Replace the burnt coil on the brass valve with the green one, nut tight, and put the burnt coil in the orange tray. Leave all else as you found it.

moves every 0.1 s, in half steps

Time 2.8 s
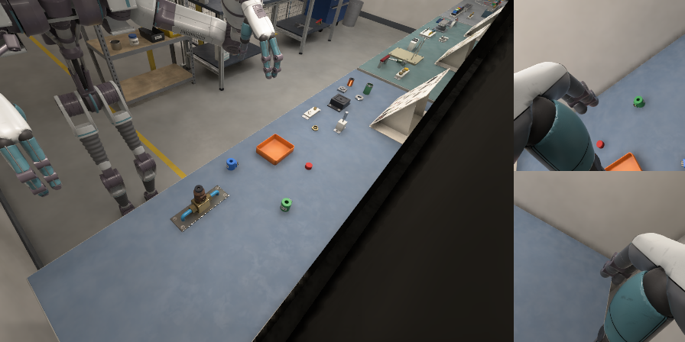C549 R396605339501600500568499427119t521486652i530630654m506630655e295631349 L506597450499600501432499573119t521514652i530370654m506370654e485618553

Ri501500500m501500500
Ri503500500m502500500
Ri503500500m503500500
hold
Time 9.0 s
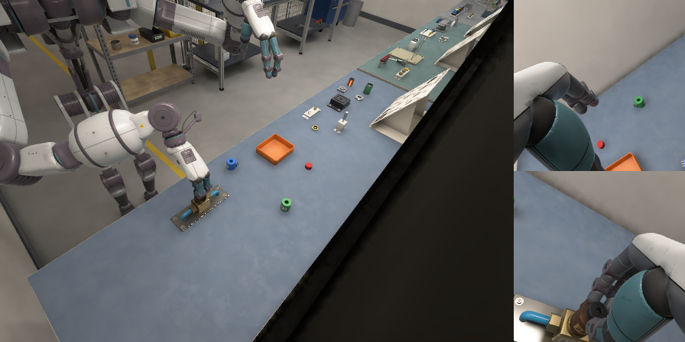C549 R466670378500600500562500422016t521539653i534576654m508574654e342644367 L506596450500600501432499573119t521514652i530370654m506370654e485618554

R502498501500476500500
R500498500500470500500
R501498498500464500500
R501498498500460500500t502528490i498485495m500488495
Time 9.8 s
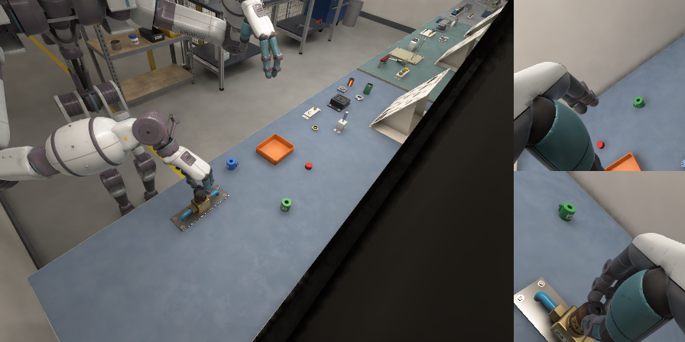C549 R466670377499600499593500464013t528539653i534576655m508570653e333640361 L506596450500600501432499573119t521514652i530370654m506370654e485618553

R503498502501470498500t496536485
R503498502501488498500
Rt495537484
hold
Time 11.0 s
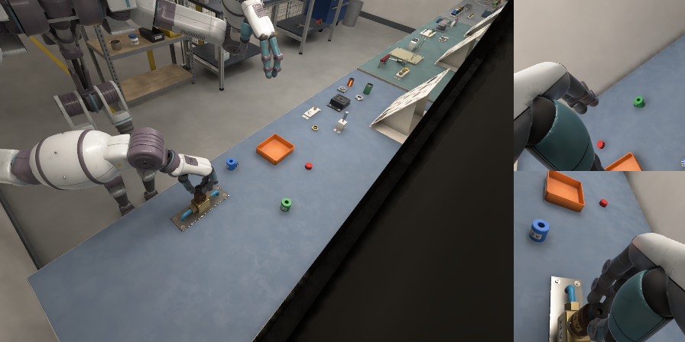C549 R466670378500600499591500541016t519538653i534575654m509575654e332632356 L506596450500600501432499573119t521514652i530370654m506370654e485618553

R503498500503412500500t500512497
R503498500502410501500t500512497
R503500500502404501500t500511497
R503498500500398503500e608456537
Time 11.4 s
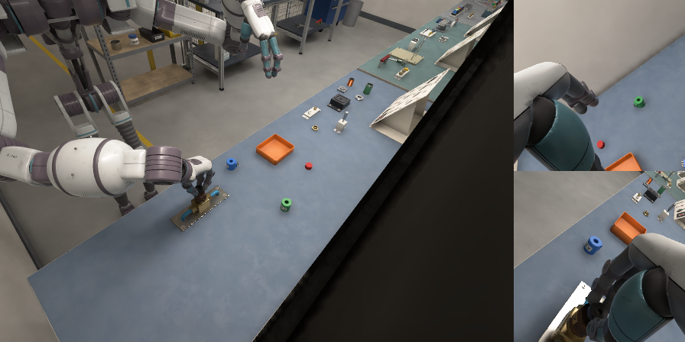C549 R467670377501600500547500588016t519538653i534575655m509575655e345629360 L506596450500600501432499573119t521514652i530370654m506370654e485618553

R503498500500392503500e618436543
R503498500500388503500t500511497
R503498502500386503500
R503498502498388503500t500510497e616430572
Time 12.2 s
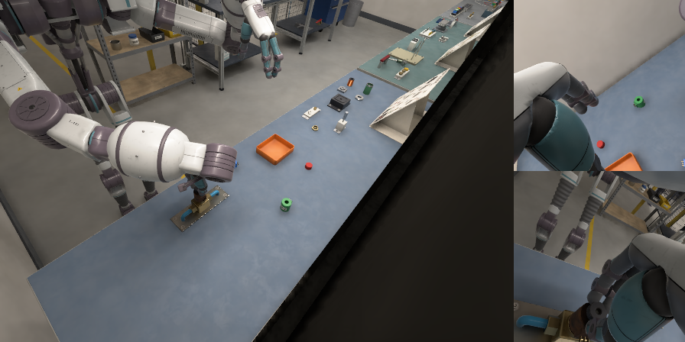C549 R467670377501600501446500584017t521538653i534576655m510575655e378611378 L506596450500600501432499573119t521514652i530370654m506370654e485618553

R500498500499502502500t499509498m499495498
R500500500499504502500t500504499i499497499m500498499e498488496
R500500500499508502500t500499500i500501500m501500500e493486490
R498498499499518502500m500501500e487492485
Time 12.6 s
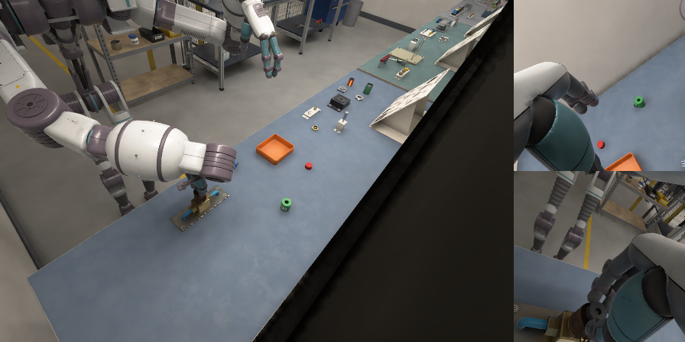C549 R467670378500600500450500587019t521537653i534577655m510576655e378609377 L506596450500600501432499573119t521514652i530370654m506370654e485618553

R498500499500546500500t500499500i500501500
R500500497500576500500i500501500m500501500e427526444
R497504498500596500500t500499500i500502500m500502500
R497500498501604498500t500494500i500506500m500507500
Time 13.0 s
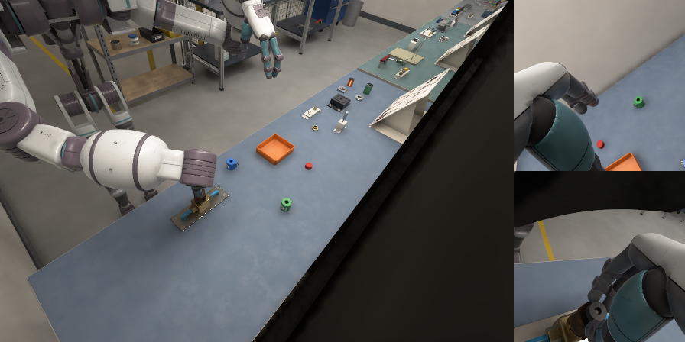C549 R467670378499600498502502600023t521535653i534579655m509577655e366613368 L506597450499600501432499573119t521514652i530370654m506370654e485618554

R497498498501606498500t501492500i500507500m500509500
R496498499502604497500t501495500i499504499m500506499
R497500500501600496500t501499500
R497500500501592496500t500502500
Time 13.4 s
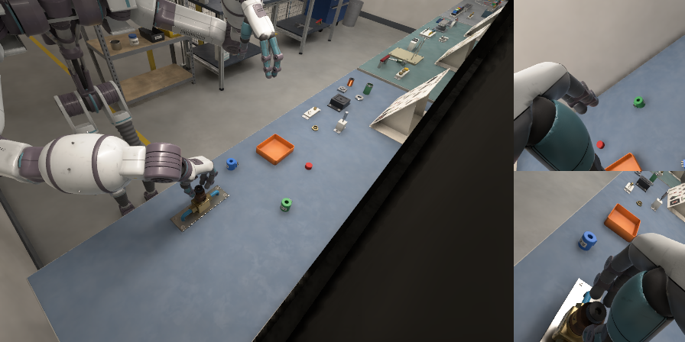C549 R467670377498600499568502573034t521530653i533585654m509585654e344620356 L506596450499600500432499573119t521514652i530370654m506370654e485618553

R499500502501584496500
R499502502501580496500e441518485
R500502503500580497500e455554506
R500502503500582497500e472592529
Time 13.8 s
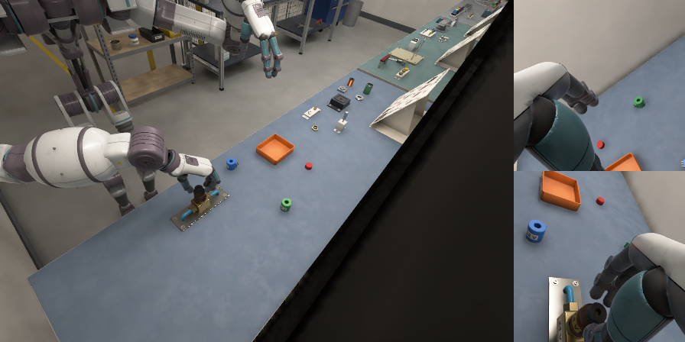C549 R467670378499600500597501525033t521531653i533585654m509585654e332625353 L506596450500600501432499573119t521514652i530370654m506370654e485618554

R499502502498586499500e490606543
R498500499497590500500
R500502500497592500500e520550533
R503498500496598499500
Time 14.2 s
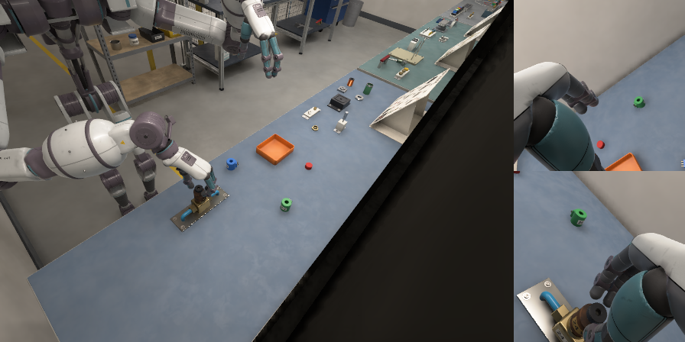C549 R467669378500600502593501462033t521531653i533585654m509585654e332640360 L506596450500600501432499573119t521514652i530370654m506370654e485618553

R500502503496608502500
R500500503496598502500
R502500504494558501500
hold
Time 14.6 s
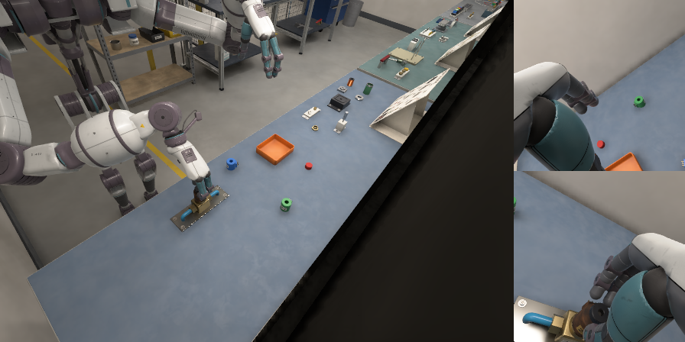C549 R467670378501600501560500420033t521531653i533585654m509585654e342647369 L506597450499600501432499573119t521514652i530370654m506370654e485618553

R497500498496504502500
R497500498
hold
Rt500503500i500499500m500498500
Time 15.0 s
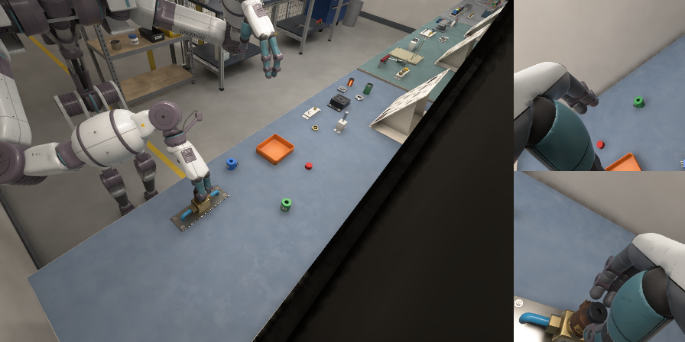C549 R467670378500600500559500419033t521531653i533585654m509585654e343646369 L506596450500600501432499573119t521514652i530370654m506370654e485618553

Rt500505500i500496500m500496500
R500500500500498500500m500496500
R500500500t500504500i500496500m500495500
R500500500500496500500t500504500i500496500m500496500
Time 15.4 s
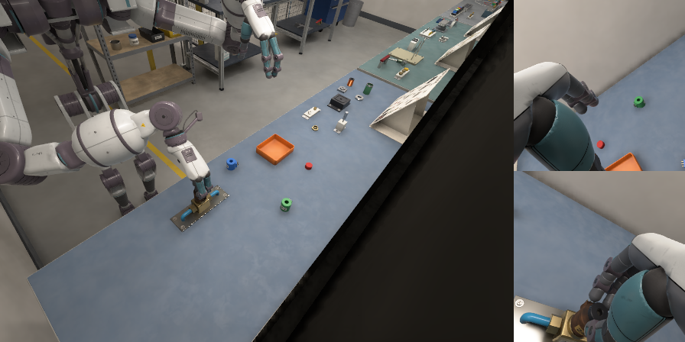C549 R467670378500600500560500420023t522536653i533580654m509579654e343646369 L506596450500600501432499573119t521514652i530370654m506370654e485618553

R500500500500496500500t500504500i500496500m500495500
R501500498500494500500t500499500i500496500m499500500
R501500498500490500500i500496500m500501500
R498502499500476500500i500496501e479490484
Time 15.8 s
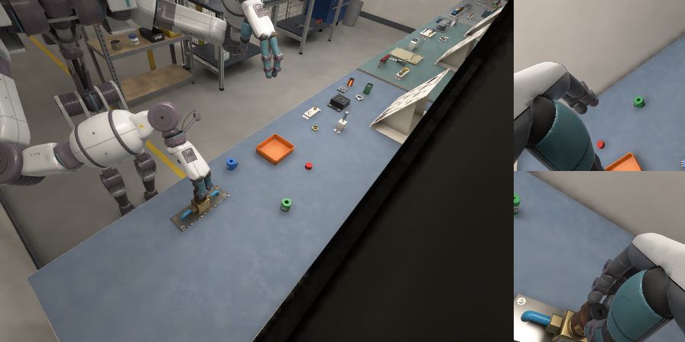C549 R467670378500600500565500424021t522535653i533576655m509579654e342646368 L506596450500600501432499573119t521514652i530370654m506370654e485618553

R498502499500446500500t500502500i500501500
R498500499503420500500t500506499i500499499m500497499
R497500498503406500500t500511497i499497498m499495498
R498498496504404498500t500513496i499495498m499494498e457468464
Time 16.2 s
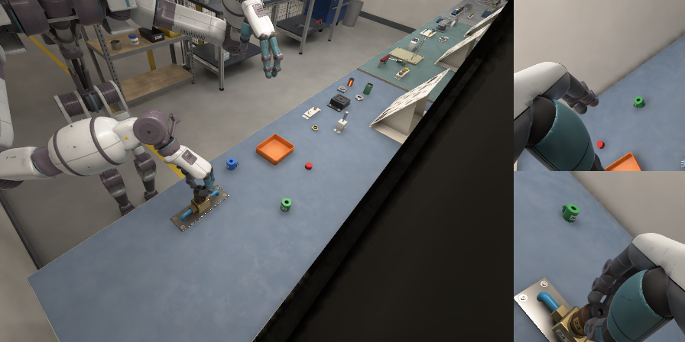C549 R467670378499600499596501471018t522538653i533576654m509577654e334642362 L506596450500600501432499573119t521514652i530370654m506370654e485618554

R501498496504406498500t500511497
R501498496504410498500e491458476
R502498497504414498500e507450478
R502498497504414498500e523432477
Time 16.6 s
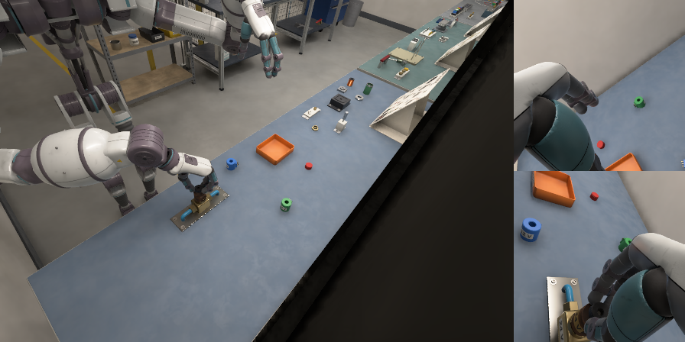C549 R466670378499600499594501533017t523538653i533575654m508576654e331633357 L506596450500600501432499573119t521514652i530370654m506370654e485618553

R502498497503414500500t499511497
R504496495503414500500e558468509
R504498498504410501500
R504498498503404500500
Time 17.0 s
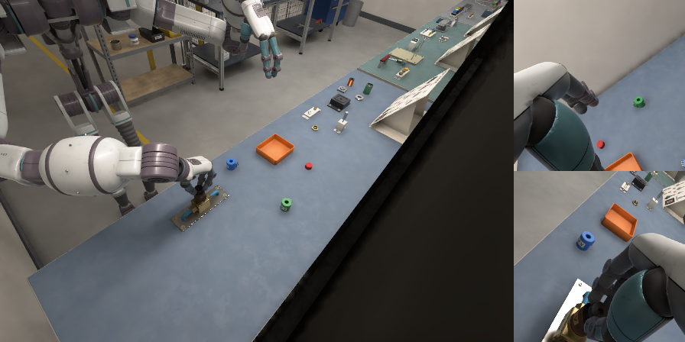C549 R466670377500600500557500582017t523539653i533576654m508576654e342626357 L506596450500600501432499573119t521514652i530370654m506370654e485618553

R503498500502398501500
R504498501500392503500e621452555
R504498501500388503500t498509498i499493499
R504498501499384502500
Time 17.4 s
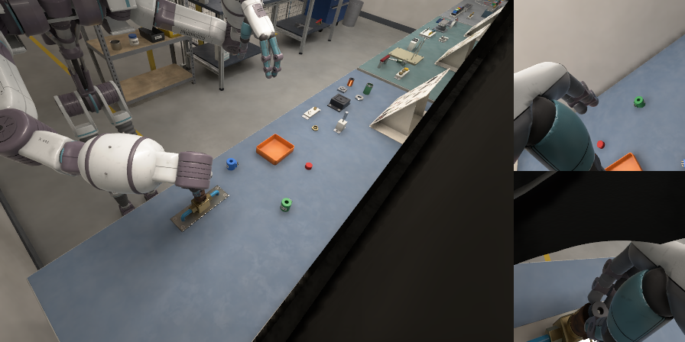C549 R467670377501600501484499599017t523539653i534576655m508577654e364618368 L506596450500600501432499573119t521514652i530370654m506370654e485618553

R503498502499392502500
R502498504498432503500
hold
R502498501498496503500
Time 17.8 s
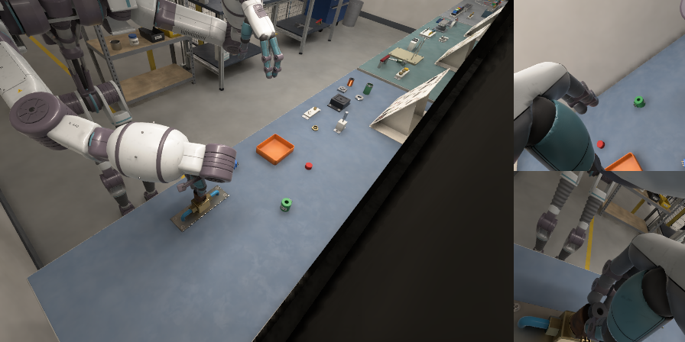C549 R467670377500600500447500585017t522539653i534576655m508576654e378612378 L506597450500600501432499573119t521514652i530370654m506370654e485618553

Re506488505
Rt498508498i499495498m501497499
Rt498509497i499494498
R502500501t498510497
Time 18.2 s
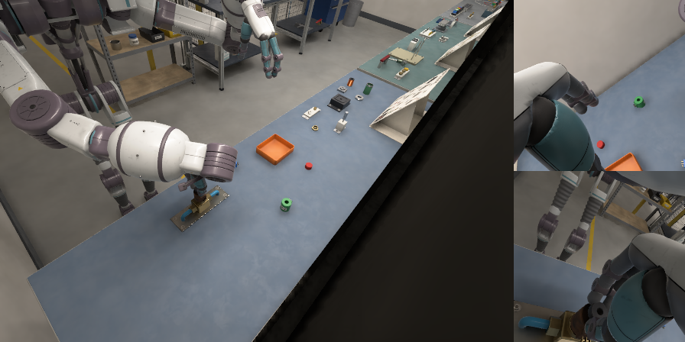C549 R467670377500600500446500584017t522539653i534576655m509577654e378611378 L506596450500600501432499573119t521514652i530370654m506370654e485618553

hold
hold
hold
R500500500
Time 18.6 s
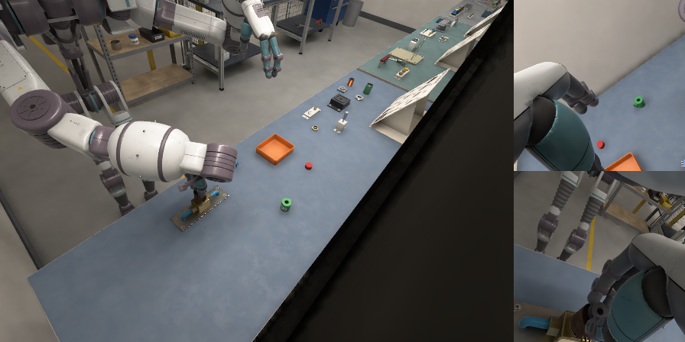C549 R467670377500600500446500584017t521539653i534576655m509577654e379611378 L506596450500600501432499573119t521514652i530370654m506370654e485618553

hold
hold
hold
R502500501500502500500t500509498
R502498501500504500500t500504499i499498499m500498499e496492495
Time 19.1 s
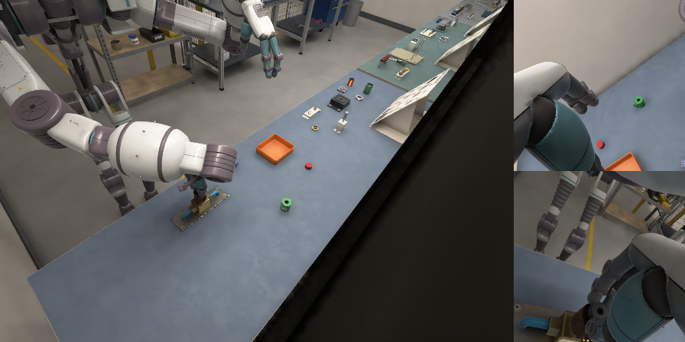C549 R467670377500600500447500585017t521539653i534575655m509577654e378611378 L506596450500600501432499573119t521514652i530370654m506370654e485618554

R502498501500508500500t500499500i500501500m500501500e493488490
R502498501500518500500e485492483
R502500501500546500500t500499500m500501500
R500500500500576500500i500501500m500501500
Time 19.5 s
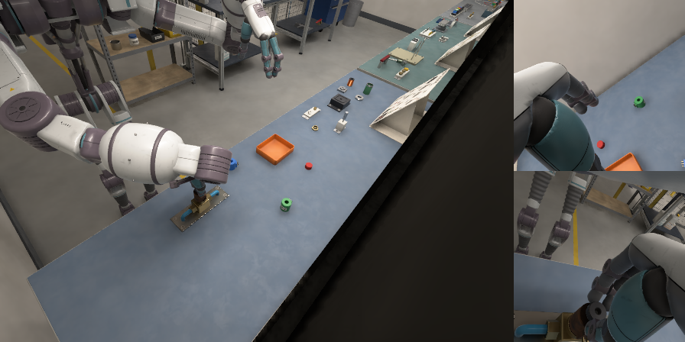C549 R467670378499600499468501595021t521536653i534578655m510579654e375610374 L506596450499600500432499573119t521514652i530370654m506370654e485618553

R497502498500600500500t500499500i500501500m500502500
R495500496500612497500t500495500i500506500m500505500
R495500496501612496500t501494499i499508499m500505500
R497498498502606497500t501496500i500505500
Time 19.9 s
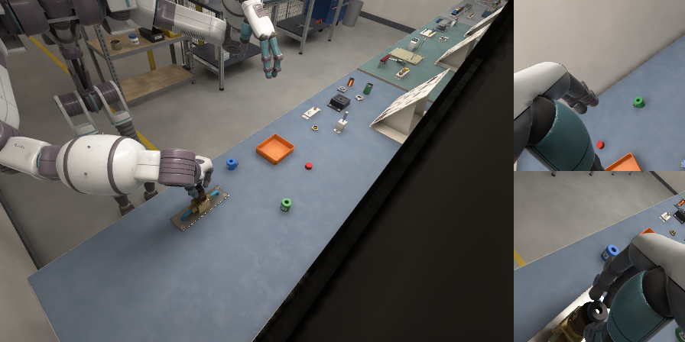C549 R467670377499600498542502591032t521531653i534584654m510584654e353620361 L506596450500600501432499573119t521514652i530370654m506370654e485618554

R499498502502598497500i500502500e396520458
R500500503501590496500
R499500502501586496500
R497502500500584497500e440534489
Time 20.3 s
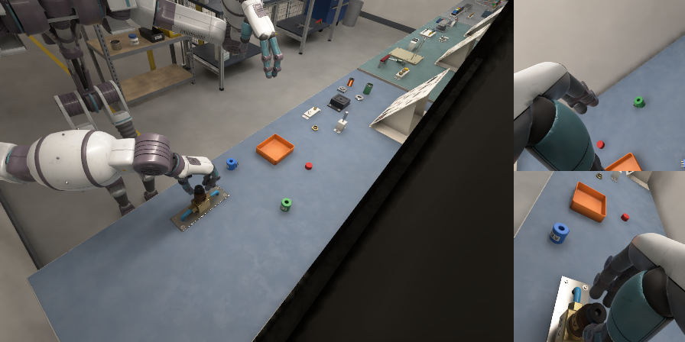C549 R467670378498600500588502547033t522531653i534585655m510584654e336622354 L506596450499600500432499573119t521514652i530370654m506370654e485618554

R499502502500584497500e459574514
R499502502500586497500e477592530
R500502500498588499500
R501498498496590499500
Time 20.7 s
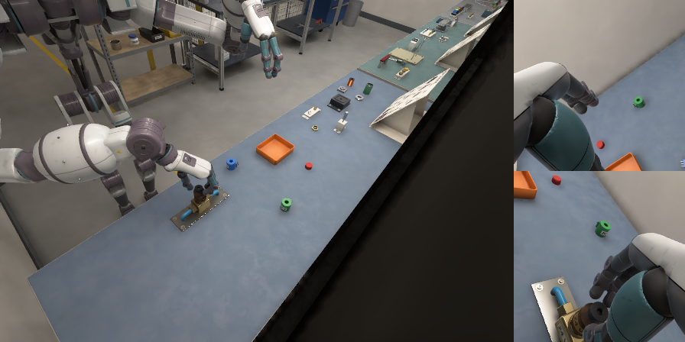C549 R467670378499600501599501488033t522531653i534585655m510584654e330636357 L506596450499600501432499573119t521514652i530370654m506370654e485618553

R502498501496592499500
R502502501497602500500
R502502501496610502500
R502498501494584501500
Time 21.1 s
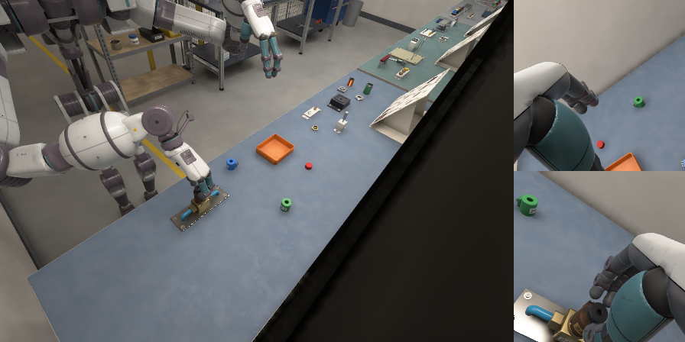C549 R467670378501600502567501426033t522531653i534585655m510584654e338642364 L506596450500600501432499573119t521514652i530370654m506370654e485618553

R502500501494542501500
R498500499
hold
hold
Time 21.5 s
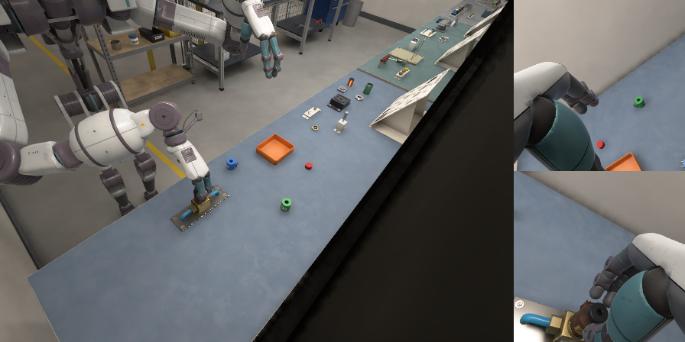C549 R467669378501600500559500419033t522531653i534585655m510584654e343643367 L506596450500600501432499573119t521514652i530370654m506370654e485618553

hold
Rt500503500i500497500m500498500
R501500498499498502500t500506500i500495500m500495500
Ri500494500
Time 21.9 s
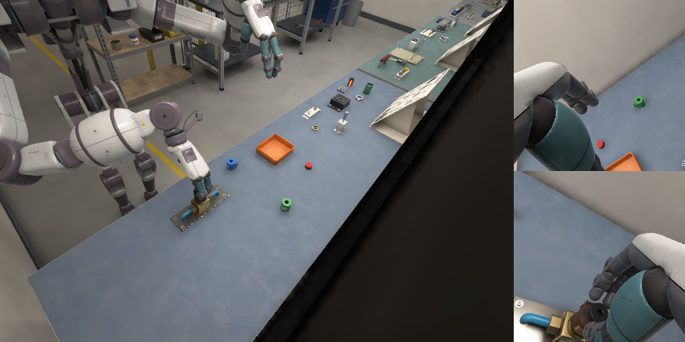C549 R467670378500600499560500420026t522535653i534581655m510581654e343643367 L506596450500600501432499573119t521514652i530370654m506370654e485618554

R498500499500498500500t500505500i500494500m500495500
R500502500500496500500t500499500i500494500m500495500
R500500500500494500500i500494500m500495500
R500500500500492500500i500494500m500495500
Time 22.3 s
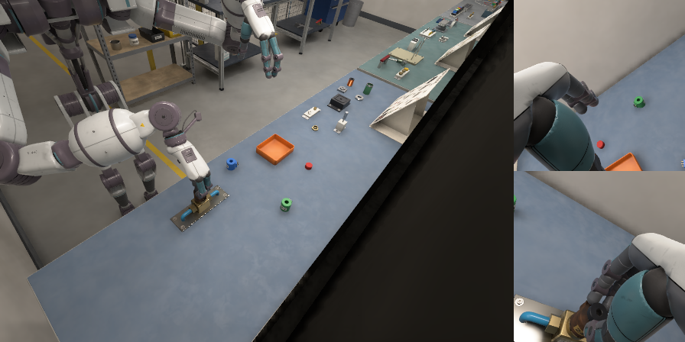C549 R467670378500600499562500422021t522535653i534575655m510576655e342643367 L506596450500600501432499573119t521514652i530370654m506370654e485618553

R500500500501484498500t500504499i499498499m499499499
R499500502502454501500t500508498i499497498m499498498
R499500502502424501500t500512497i499496498m499496498e448478465
R498500499501408498500t501512497i499494498m500495498
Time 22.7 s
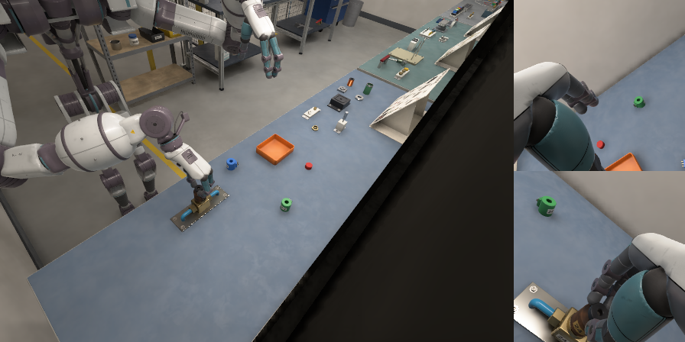C549 R467670378499600499587501451018t522537653i534575655m509575654e337641363 L506596450500600501432499573119t521514652i530370654m506370654e485618553

R500498497502402497500t501510498e449440451
R500498497504406498500e465402440
R500498497504414498500e481382445
R500498497506422499500e499392462
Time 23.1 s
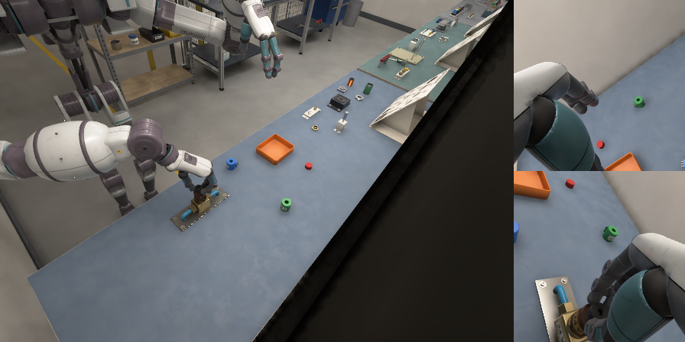C549 R467670378499600498599501513017t522537653i534574654m509575654e330624352 L506596450500600501432499573119t521514652i530370654m506370654e485618554

R501496496506426499500e516418479
R501498496504426498500
R501498496503426500500e539498512
R501498496503426500500
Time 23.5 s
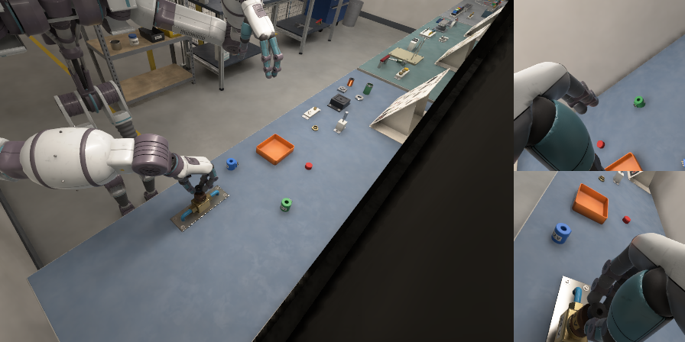C549 R467670378500600499579501561017t523537653i534575655m509575654e335614351 L506596450500600501432499573119t521514652i530370654m506370654e485618553

R502498497502420501500
R501498498502412501500t498510498
R501498498502404501500e605486547
R503500500500396503500
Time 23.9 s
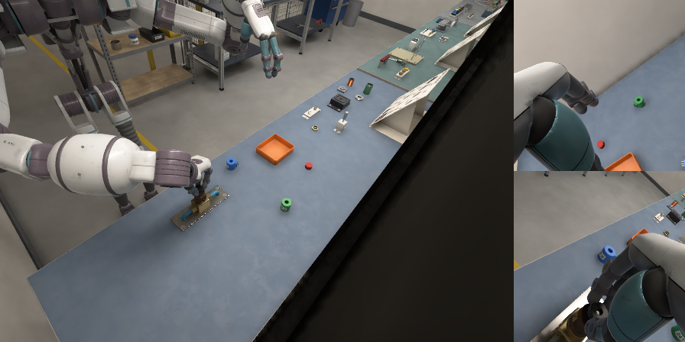C549 R466670377501600500528500596017t522538653i534576655m509576654e350615358 L506596450500600501432499573119t521514652i530370654m506370654e485618553

R503498500499390502500
R503500500500384503500e634460582
R504498501499386504500
R504498501498424503500
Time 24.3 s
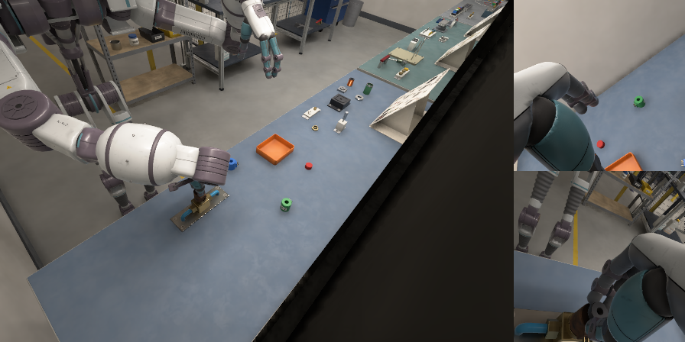C549 R467670377501600501452499588017t522538653i534576655m509576654e374608373 L506597450500600501432499573119t521514652i530370654m506370654e485618553

R502498501498468503500
hold
R500498500
hold
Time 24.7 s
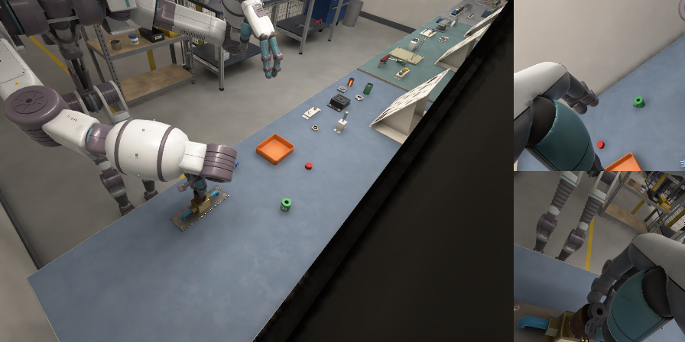C549 R467670377500600501446500584017t521538653i534576655m509575654e378607377 L506596450500600501432499573119t521514652i530370654m506370654e485618553

hold
Rt500505499i499496499m500497499
R500500500500504500500t500501500i500499500m500499500
R500500500500510500500t500499500i500501500m500501500
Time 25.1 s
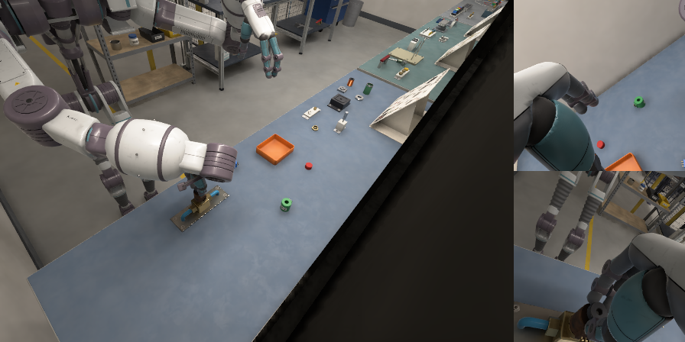C549 R467670377500600500448500586018t522537654i534576655m509576654e378607377 L506596450500600501432499573119t521514652i530370654m506370654e485618553

R500500500500518500500
R500500500500544500500t500499500i500501500m500501500e462510468
R501500498500576500500i500501500m500501500
R500500497500600500500t500496500i500505500m500505500e395530427
